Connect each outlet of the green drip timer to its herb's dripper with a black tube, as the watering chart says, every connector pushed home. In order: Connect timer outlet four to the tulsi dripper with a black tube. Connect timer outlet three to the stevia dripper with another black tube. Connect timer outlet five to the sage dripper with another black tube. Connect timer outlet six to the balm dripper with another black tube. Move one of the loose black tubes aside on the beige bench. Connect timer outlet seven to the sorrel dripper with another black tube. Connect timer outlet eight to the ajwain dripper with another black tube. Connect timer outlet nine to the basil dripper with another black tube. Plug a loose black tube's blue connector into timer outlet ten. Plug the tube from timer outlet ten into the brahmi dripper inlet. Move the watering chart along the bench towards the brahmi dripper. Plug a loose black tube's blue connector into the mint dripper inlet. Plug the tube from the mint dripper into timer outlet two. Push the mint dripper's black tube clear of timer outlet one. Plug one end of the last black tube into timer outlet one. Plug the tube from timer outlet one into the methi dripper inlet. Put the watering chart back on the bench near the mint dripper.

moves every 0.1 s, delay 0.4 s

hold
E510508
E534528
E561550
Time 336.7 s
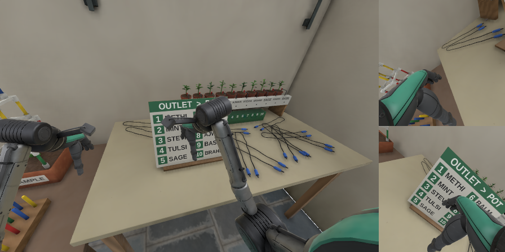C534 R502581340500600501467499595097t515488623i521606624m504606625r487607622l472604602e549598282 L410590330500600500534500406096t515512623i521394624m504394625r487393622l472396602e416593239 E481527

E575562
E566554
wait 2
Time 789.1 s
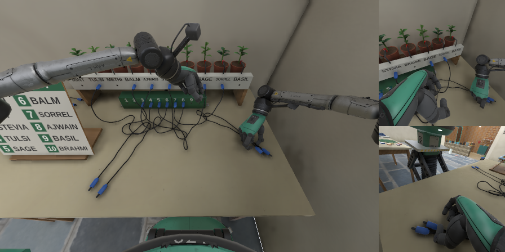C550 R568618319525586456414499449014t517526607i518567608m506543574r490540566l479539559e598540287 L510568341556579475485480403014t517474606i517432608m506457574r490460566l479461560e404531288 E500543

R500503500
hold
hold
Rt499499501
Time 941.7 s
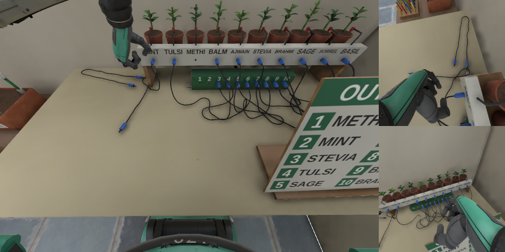C555 R573495300440577520553520582015t517526606i517568608m506543574r490541566l478539560e627522239 L458557361543578545577442528014t517473606i517432607m506457574r490460566l479461559e404519285 E500543

L495503488497481499500
L496503488497481499500
L496503489497481499500
L496504489497481499500
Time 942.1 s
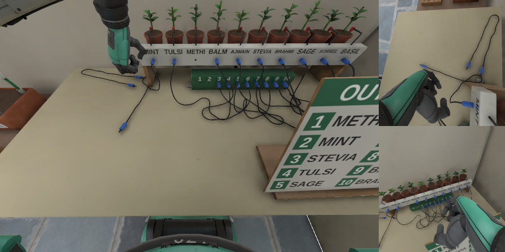C555 R573495300440577520553520582015t517526606i517568608m506543574r490541566l478539560e627522239 L456558355535579550562440551014t517473606i517432607m506457574r490460566l479461559e402520284 E500543

L496505490497481500500
L496506490497481500500e499499499
L497506491497481500500
L496505491497482500500
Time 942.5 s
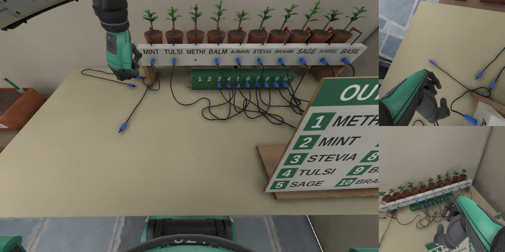C555 R573495300440577520553520582015t517526606i517568608m506543574r490541566l478539560e627522239 L454559350521581555544442568014t517473606i517432607m506457574r490460566l479461559e401520283 E500543

L496506492497482501500
L496506492497481501500
L496507492497481500500
L496507493496481500500
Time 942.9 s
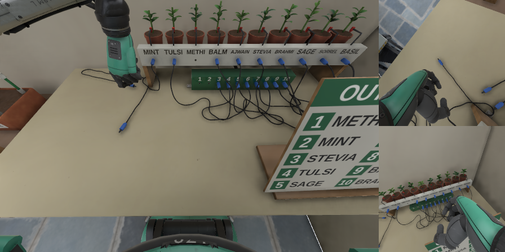C555 R573495300440577520553520582015t517526606i517568608m506543574r490541566l478539560e627522239 L452562346506583555523445580014t517473606i517432607m506457574r490460566l479461559e401521283 E500543

L496507493496481501500
L496507493496481501500
L496508493496482501500
L496508494495482500500
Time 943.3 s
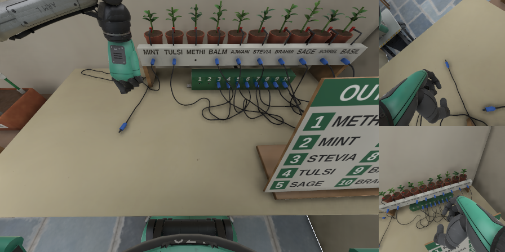C555 R573495300440577520553520582015t517526606i517568608m506543574r490541566l478539560e627522239 L450565343491586551501449586014t517473606i517432607m506457574r490460566l479461559e400522283 E500543

L496508494495481500500
L496508494495481500500
L496508494495482500500
L496509494494482500500
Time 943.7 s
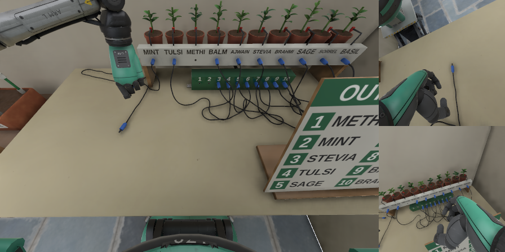C555 R573495300440577520553520582015t517526606i517568608m506543574r490541566l478539560e627522239 L447568340477588541477454586014t517473606i517432607m506457574r490460566l479461559e401524284 E500543

L496509495494482500500
L495510495493482500500
L495510495493482499500
L495510495493482499500
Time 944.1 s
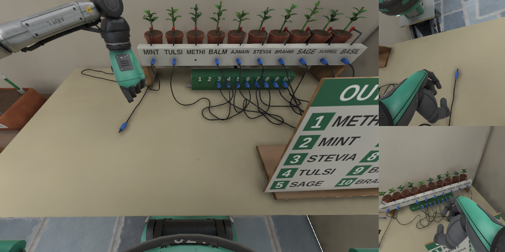C555 R573495300440577520553520582015t517526606i517568608m506543574r490541566l478539560e627522239 L446572337467591526455460580014t517473606i517432607m506457574r490460566l479461559e401526283 E500543

L496510495492483499500
L496511496491483499500
L496511496491483498500
L495512496491484497500
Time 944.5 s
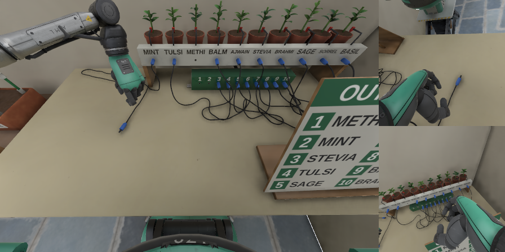C555 R573495300440577520553520582015t517526606i517568608m506543574r490541566l478539560e627522239 L444576334464593508434469568014t517473606i517432607m506457574r490460566l479461559e400528283 E500543

L495512497490484497500e498505498
L495513497489485497500
L495513497489486496500
L495514497488487495500
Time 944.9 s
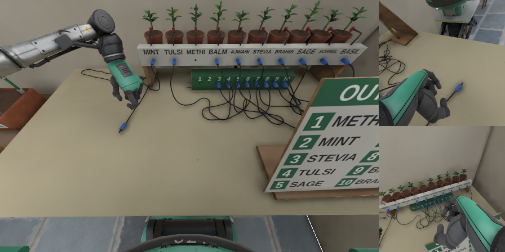C555 R573495300440577520553520582015t517526606i517568608m506543574r490541566l478539560e627522239 L442581331467593487418478553014t517473606i517432607m506457574r490460566l479461559e399531283 E500543

L496513498488488495500
L497510499490492496500
L498507499493495497500
hold
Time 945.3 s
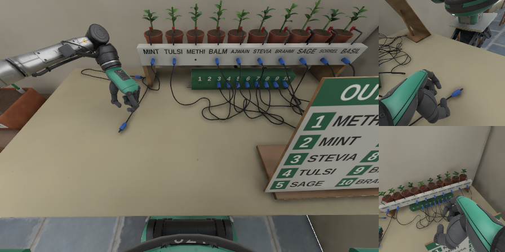C555 R573495300440577520553520582015t517526606i517568608m506543574r490541566l478539560e627522240 L440586329477591466408490537014t517473606i517432607m506457574r490460566l479461559e399534282 E500543

L500501500
hold
hold
L498505491
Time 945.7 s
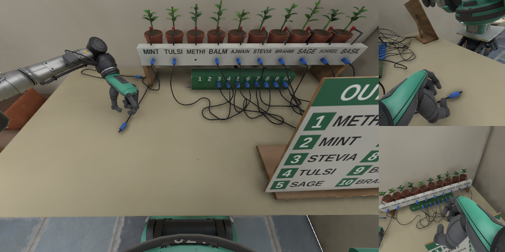C555 R573495300440577520553520582015t517526606i517568608m506543574r490541566l478539560e627522240 L439590328486586452404500527014t517473606i517432607m506457574r490460566l479461559e401539283 E500543

L496511483500499500500
L494514478
L494514480500498500500
L496514487
L499514495
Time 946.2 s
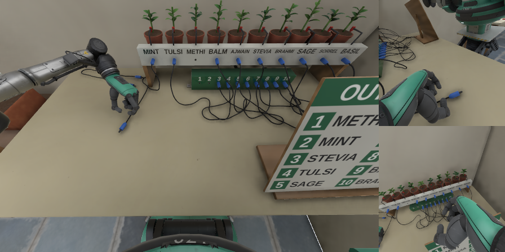C555 R573495300440577520553520582015t517526606i517568608m506543574r490541566l478539560e627522239 L439591327486587452404500527014t517473606i517432607m506457574r490460566l479461559e400539282 E500543

L500511500
L500507501
L500503500
hold
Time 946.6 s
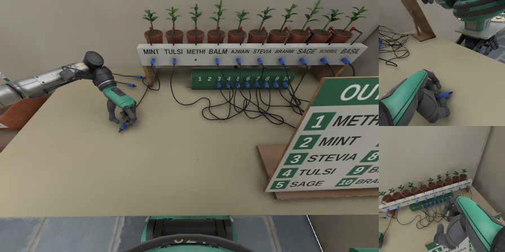C555 R573495300440577520553520582015t517526606i517568608m506543574r490541566l478539560e627522240 L437597319487587452403500525014t517473606i517432607m506457574r490460566l479461559e394541276 E500543

hold
Lt500501500
Lt500498500i500502500
Lt500495500i501505500
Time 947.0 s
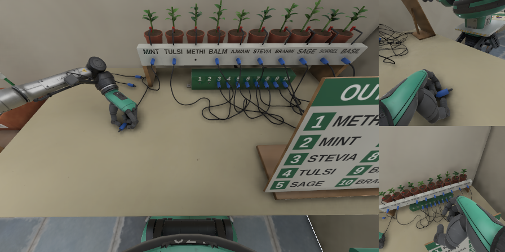C555 R573495300440577520553520582015t517526606i517568608m506543574r490541566l478539560e627522240 L437600319487587452403500525014t517473606i517432607m506457574r490460566l479461559e394542276 E500543

hold
Li501505500
Li500505500
Lt500499500i500505500
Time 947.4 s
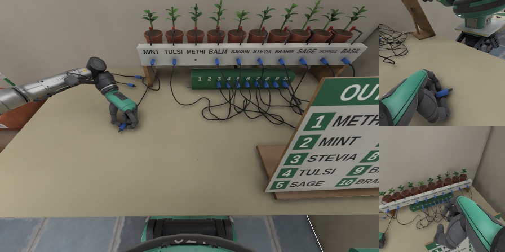C555 R573495300440577520553520582015t517526606i517568608m506543574r490541566l478539560e627522240 L437600319487587452403500525013t518473606i517433607m506457574r490460566l479461559e394542276 E500543

Lt499498500i500505500
Lt500497500i501505500
Lt500499499i500502499
Lt500493497i501507496m500500498r500499498l500500498
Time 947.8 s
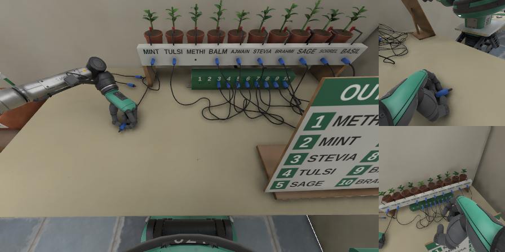C555 R573495300440577520553520582015t517526606i517568608m506543574r490541566l478539560e627522240 L437600319487587452403500525005t518468606i518440608m506457574r490460566l479461559e394542276 E500543

Lt501488495i502511494m500500497r500500497
Lt500493497i501507497m500500497l501500497
Lt501495498i501505498m500500497r500500497
Lm500500497r500500497l501499498
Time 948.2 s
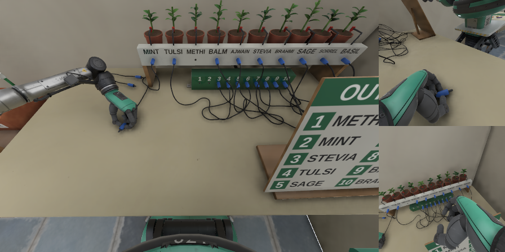C555 R573495300440577520553520582015t517526606i517568608m506543574r490541566l478539560e627522240 L437600319487587452403500525004t518468606i518442608m506457574r490460566l479461559e394542276 E500543

Lm500500497l500500498
Lm500500497r500500497l500500498
hold
Lm500500497r500499497l500499498
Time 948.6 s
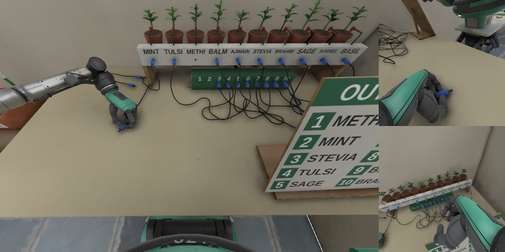C555 R573495300440577520553520582015t517526606i517568608m506543574r490541566l478539560e627522240 L437600319487587452403500525002t518467606i518443608m507456570r490460562l479460556e394542276 E500543

hold
Lm500500497l500499498
L500499500m500499498r499499499l500499498
L500497500
L500494500
L500488499m500499499r500499499
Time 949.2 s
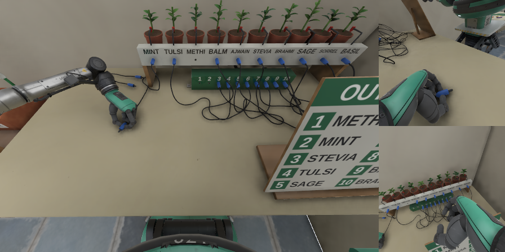C555 R573495300440577520553520582015t517526606i517568608m506543574r490541566l478539560e627522240 L437600319487587452403500525002t518466606i519443608m507456565r491459558l479459553e394542276 E500543

L502483500501501501500
L507478502506505502500
L513475503509508504500
L516475504511511505500
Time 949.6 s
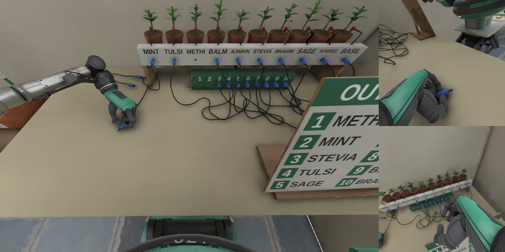C555 R573495300440577520553520582015t517526606i517568608m506543574r490541566l478539560e627522240 L437599319487586451403500525002t518466606i519443608m507455563r490458557l478458551e394542276 E500543

L518478505511514506500
L518481505510516505500
L517483505509517504500
L516486506509517503500
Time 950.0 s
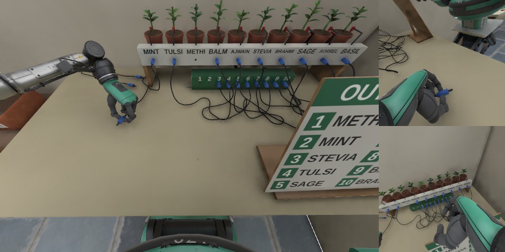C555 R573495300440577520553520582015t517526606i517568608m506543574r490541566l478539560e627522240 L441590321480590461406493533003t518466606i519443608m507455562r490458556l478458551e393538276 E500543

L516488506508517503500
L516489505507517502500
L516491505507518502500
L516492506507518501500
